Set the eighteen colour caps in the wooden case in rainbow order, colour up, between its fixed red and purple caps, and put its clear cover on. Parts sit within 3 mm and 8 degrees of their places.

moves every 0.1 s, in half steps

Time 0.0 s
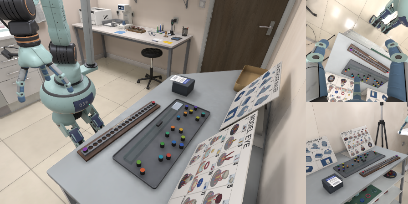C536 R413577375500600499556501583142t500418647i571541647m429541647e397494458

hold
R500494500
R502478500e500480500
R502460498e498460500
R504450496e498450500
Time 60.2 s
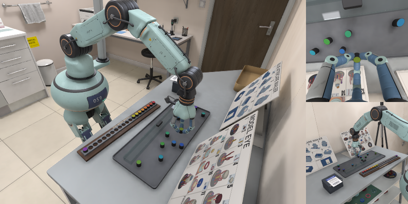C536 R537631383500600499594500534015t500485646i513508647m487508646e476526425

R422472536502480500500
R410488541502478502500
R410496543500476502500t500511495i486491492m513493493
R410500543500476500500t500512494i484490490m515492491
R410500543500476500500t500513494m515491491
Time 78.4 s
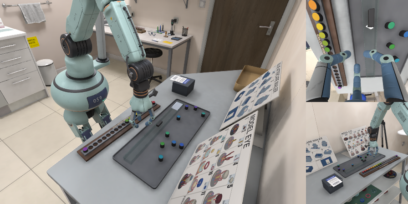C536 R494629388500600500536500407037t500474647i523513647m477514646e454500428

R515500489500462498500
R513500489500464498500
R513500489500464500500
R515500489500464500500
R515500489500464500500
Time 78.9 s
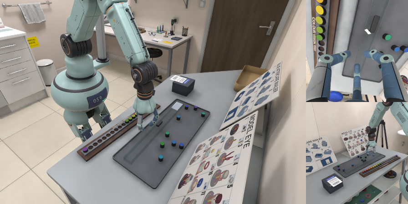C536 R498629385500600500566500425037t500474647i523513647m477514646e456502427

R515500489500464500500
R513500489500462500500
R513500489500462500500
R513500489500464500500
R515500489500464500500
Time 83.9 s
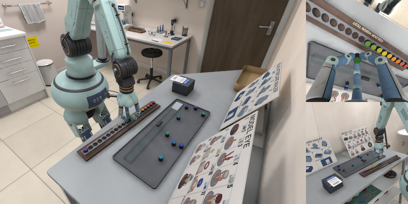C536 R477630398500600500564500577014t500486646i513508647m486508646e447494432

R444528535t500510496i487491493m511494494
R471536518t500509496i488492494m510494495
R490526507
Ri487492493
hold
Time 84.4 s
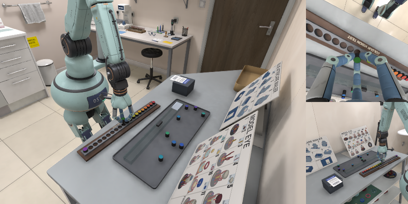C536 R471636402500600500564500577014t500486647i513508647m486508646e447494430

hold
R500512500
R498522500
R498522500
R500518500
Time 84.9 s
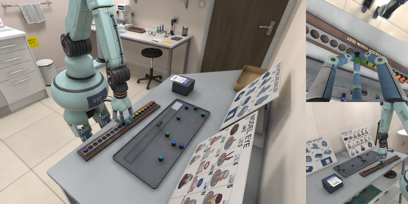C536 R470639402500600500564500577014t500486647i513508647m486508646e449497428

R500516500
R500512500
hold
hold
hold
Rt500505498i494496497m506497498
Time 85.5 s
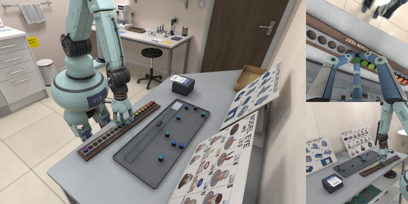C536 R470642402500600500564500577014t500486647i513508647m486508646e450498427

Rt500499500i499500500m501500500
Rt500498500i502501500m498501500
Rt500496500i504502500m497502500
Rt500489499i510505499m491505499
Ri510505499m491506499
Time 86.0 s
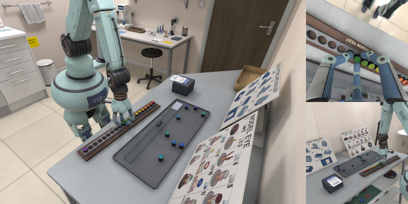C536 R470641402500600500564500577023t500481647i517510647m482510646e450498427

Rt500493500i507504500m495503500
Ri502501500
R500490500
R502472498
R520454495500502500500
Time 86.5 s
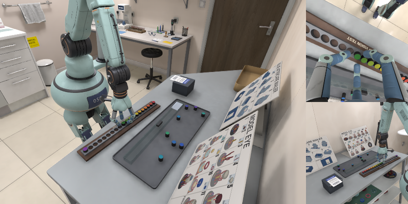C536 R471637401500600500564500577037t500474647i523513647m477513646e449496428

R545440488500506500500
R571448480500510500500
R593474475500514500500
R605494472500514500500
R607500470500514500500
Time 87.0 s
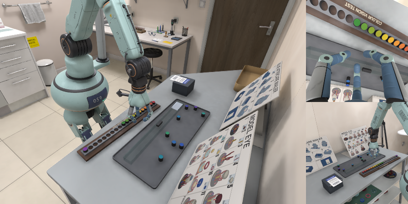C536 R494629395499600500572501569037t500474647i523513647m477513646e453497432

R605500470500514498500
R603502472500514498500
R603510472500514498500
R597528473500514498500
R573542480500510498500
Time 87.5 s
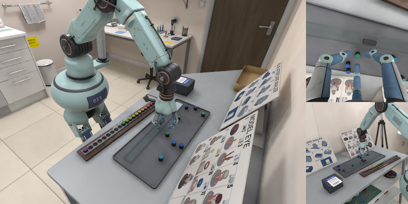C536 R521633388499600501581500559037t500474647i523513647m477513646e467512427

R538546490500506498500
R514536497
hold
hold
R498500500
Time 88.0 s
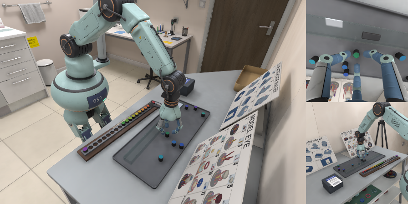C536 R524638387500600500582500557037t500474647i523513647m477513646e471519425

hold
hold
R500518498t500506500i496498500m504498500
R500532498
R500526498t500506500i496498500m504498500
R500510498t500506500i496498500m504497500
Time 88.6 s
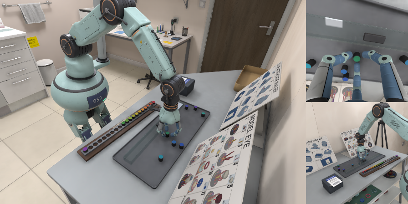C536 R524643387500600500582500557028t500479647i519511647m481511646e473521424

Rt500505500i496498500m504497500
Rt500506500i496497500m504497500
Rt500506500i496497500m504498500
R500498500t500506500i496497500m504498500
R500484500t500502499i499499499m501500499
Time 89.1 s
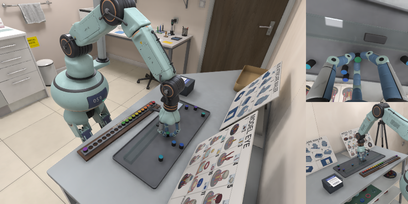C536 R524643387500600500582499557017t500486648i515509647m485509647e473521424

R496466502t500506497i492496496m507496496
R484444503500498500500t500510494i486492492m513492492
R468432506500496500500t500513493i483490490m516490491
R441448511500492502500
R417472516500488502500
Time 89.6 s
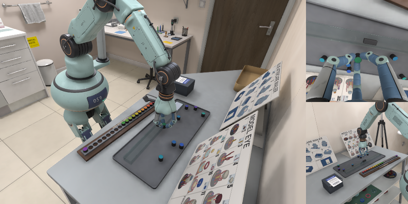C536 R517630388500600500580500560014t500488646i514508646m486508646e465510427

R405488517500488500500
R405496517500488500500
R403500517500486502500
R403500519500486502500
R403500519500488500500
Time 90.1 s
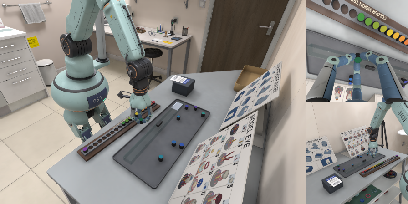C536 R493629393500600500572500569014t500488646i514508646m486508646e452497430

R405502517502488500500
R409510517502488502500
R419522514500490502500
R448530509500494502500
R476534505500496502500
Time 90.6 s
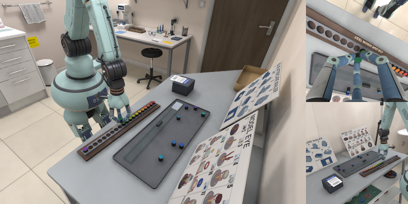C536 R468633397501600500565500576014t500488646i514508646m486508646e444493430

R492522502
hold
R500500500
hold
hold
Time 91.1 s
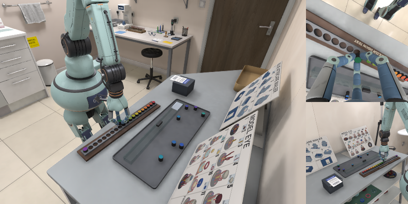C536 R467636397500600500564500577014t500488646i514508646m486508646e445495428

R498502498
R496506494
R498512496
R500518498
R500518500
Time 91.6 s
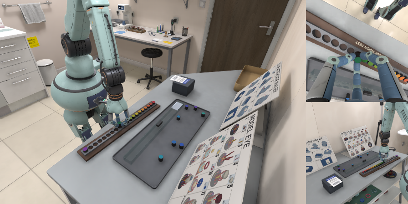C536 R466638397500600500564500577014t500488646i514508646m486508646e446496426

R500518500
R500514500m516492492
R500510500
R500506500
hold
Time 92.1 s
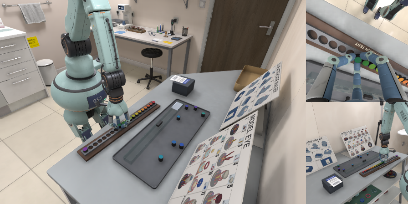C536 R467642397500600500564500577014t500488646i514508646m486508646e448499424

hold
Rt500509495i488493493m512494493
Rt500503498i496497498m504498498
Rt500499500i501501500m499500500
Rt500497500i503502500m497502500
Rt500495500i504503500m496502500
Rt500487500i510505500m490506500
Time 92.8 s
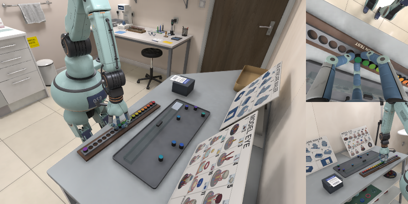C536 R467642397500600500564500577020t500484646i517510646m484509646e448499424

Rt500489500i507504500m493504500
Ri504502500
Rt500498500
hold
R500498500
R500482500
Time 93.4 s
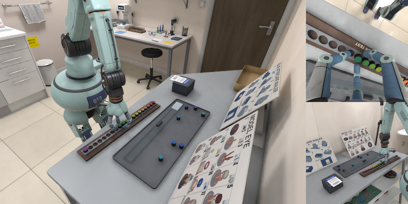C536 R467641397500600500564500577037t500474647i523513646m477513646e448498424

R506464502
R528446508
R557440515
R581458520
R597482523
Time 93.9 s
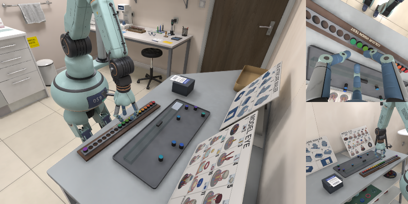C536 R478629400500600500564500577037t500474647i523513646m477513646e447493433

R603496524
R604500526
R602502527
R604502526
R604500526
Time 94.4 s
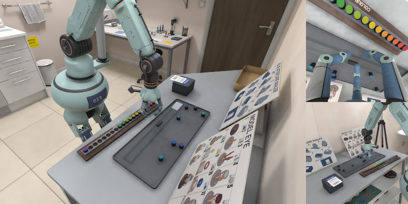C536 R506629407499600500564500577037t500474647i523513646m477513646e460499437

R606500526
R604500526
R601502525
R601502525
R606500526
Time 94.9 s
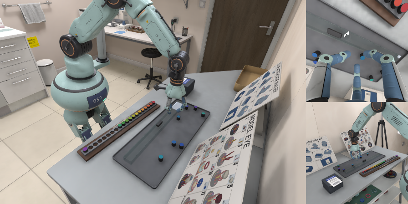C536 R535629414499600500564500577037t500474647i523513646m477513646e474511440

R606500526
R604502526
R602502527
R604504526
R599518523
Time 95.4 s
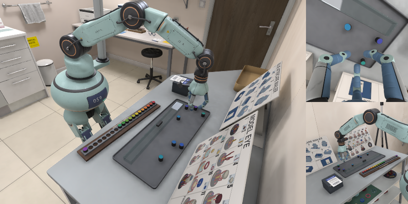C536 R563629421499600500564500577037t500474647i523513646m477513646e488531444

R587534519
R557544513
R524542505
R508526500
hold
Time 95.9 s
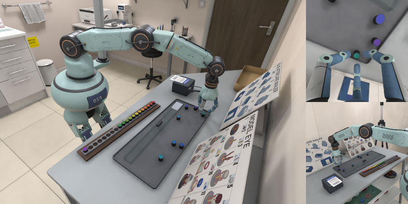C536 R576639424499600500564500577037t500474647i523513646m477513646e496553446

hold
hold
R502516500t500505500i496498500m504498500
R502532498
R502528498t500505500i496498500
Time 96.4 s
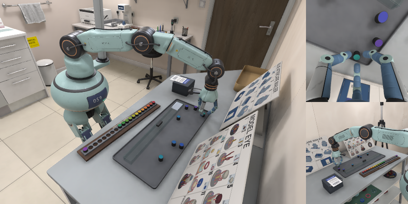C536 R577642424500600500564500577032t500477647i521512647m479512646e496556446

R500510500t500505500i496498500m504498500
Rt500505500i496498500m504498500
Rt500505500i496498500m504498500
R500502500t500505500i496497500m504498500
R500498500t500505500i496497500m504498500
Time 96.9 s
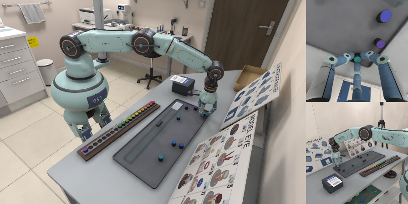C536 R577643424500600500564500577019t500484647i516509647m484510646e496556446

R500480500t500505500i496497500m504497500
R496460498t500502499i497498499m502498499
R476440493t500506496i491495494m508495495
R451430487t500511493i485491490m514491491
R423448478t500513493i484491490m516491490
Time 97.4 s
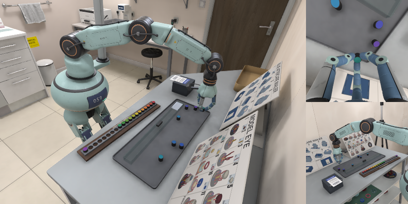C536 R573634423500600500564500577015t500486646i514508646m486508646e492540445

R400478473m515492491
R392494470
R392498472m515492492
R392500472
R394502470
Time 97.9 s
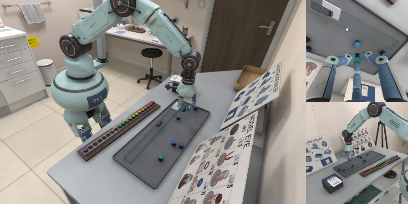C536 R543629415501600500564499577014t500487646i514508646m486508646e477515441

R394502470
R392500472
R394498472
R394500472
R394500472
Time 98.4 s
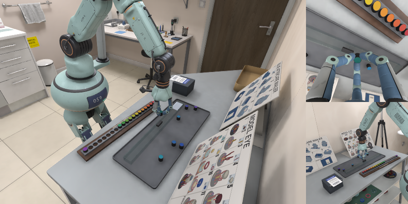C536 R513629407501600500564499577014t500487646i514508646m486508646e463502437

R394500470
R394500470
R394500470
R394500470
R394500472
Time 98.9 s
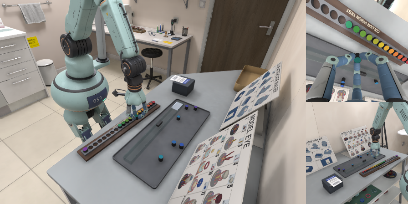C536 R484629398501600500564499577014t500487646i514508646m486508646e449494433

R396508472
R404516473
R437530483
R468536492
R490524497
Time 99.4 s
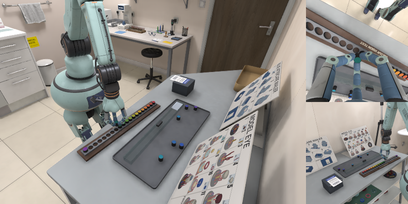C536 R464634393500600500564500577014t500487646i514508646m486508646e443494426

R498510500
hold
hold
R498502498
R496506496
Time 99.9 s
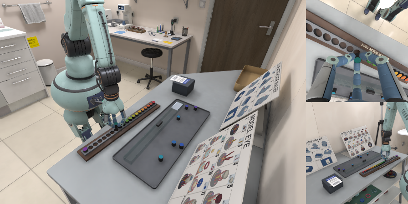C536 R463636393500600500564500577014t500487646i514508646m486508646e443495425

R498512498
R500516500m516493491
R500516500
R500516500
R500514500
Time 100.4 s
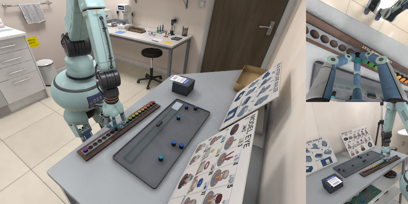C536 R463640392500600500564500577014t500487646i514508646m486508646e445498423

R500512500
hold
hold
hold
Rt500506497i492495496m508496496
Rt500499500i499500500m501500500
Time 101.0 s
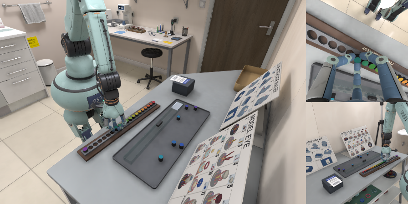C536 R463641392500600500564500577014t500487646i514508646m486508646e445499422

Rt500498500i502501500m498501500
Rt500496500i503502500m496502500
Rt500489500i508505500m492505500
Rt500489500i509505500m491505500
Ri506503500m495503500
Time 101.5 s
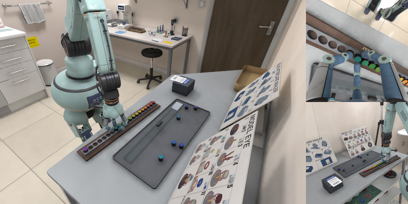C536 R463641392500600500564500577031t500477646i521512646m479512646e445499422

Ri502501500
R502490500
R502474498
R513456489t500500501m500500501
R535440474
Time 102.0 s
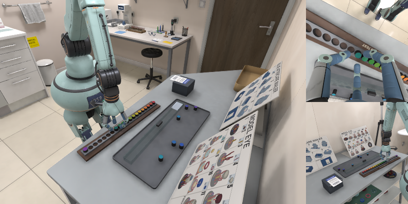C536 R464636391500600500564500577037t500473646i523513646m477514646e443496425

R558448459
R575474446
R585494437
R587500437
R587500437
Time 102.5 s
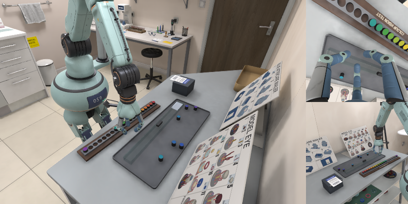C536 R484629377499600500564500577037t500473647i523513646m477514647e449501422

R587500437
R587502437
R587502437
R585512439
R577528444
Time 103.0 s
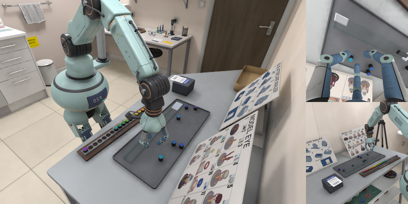C536 R508630360499600501564500577037t500473647i523513646m477514647e461518413

R558540457
R531544476
R512536491
hold
hold
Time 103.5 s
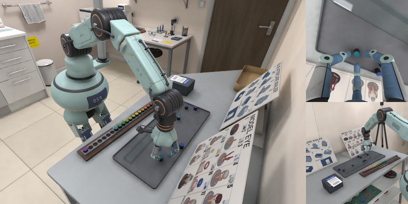C536 R516638354499600500564500577037t500473647i523513646m477514647e466531409

R500500500
hold
R498510500t500506500i496498501m505497500
R496528500
R496532498t500506499i496498500
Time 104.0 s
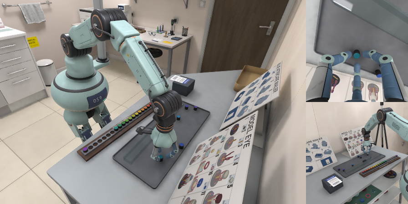C536 R516640354500600500564500577033t500476647i522512647m479513647e466532408

R496518498t500506500i495497500m505497500
R498504500t500506500i495497500m505497500
Ri495497500m505497500
Rt500506500i495497500m505496500
Rt500503499i494497499m503498499
